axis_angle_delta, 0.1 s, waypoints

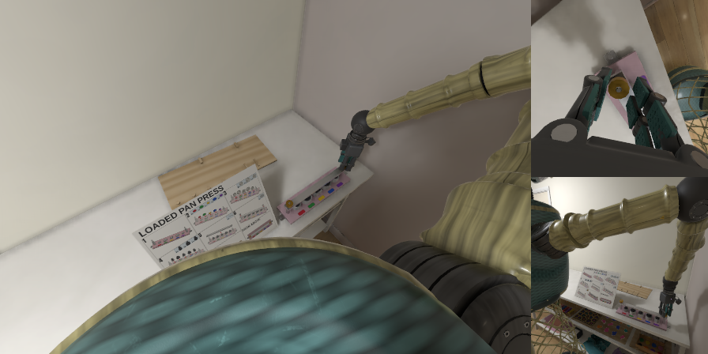R 576 -568 101, 0 -1 -100, -87 48 -1, 34. Base. Head -20 54. Camera 118 -25 856, 55 -20 -81, -34 -94 0

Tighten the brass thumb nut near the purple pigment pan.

position: 0.0 -0.1 0.0; rotation: -0.15 0.96 0.23 0.2; gripper: 0.0
base: 0.0 0.0 0.0
head: -0.9 -0.7
